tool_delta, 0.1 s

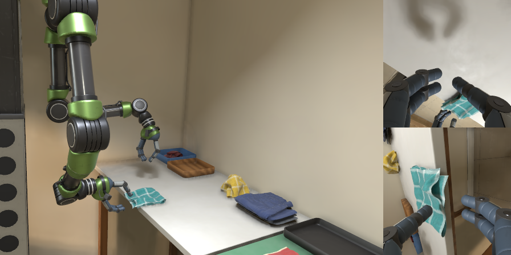R -225 564 1260, 68 58 45, -49 81 -32, 42, tips 0 -30 145, 12 29 147, -12 29 147. L -173 465 1516, -6 98 -17, 95 0 -32, 15, tips 0 16 145, 12 -16 147, -12 -15 147. Base. Camera 1376, 1 20 98, 100 -6 0

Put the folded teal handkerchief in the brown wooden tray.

R500499504501500499491t500505500i500495500m500495500 L500500500500500500501t500500500i500500500m500500500 B500500500
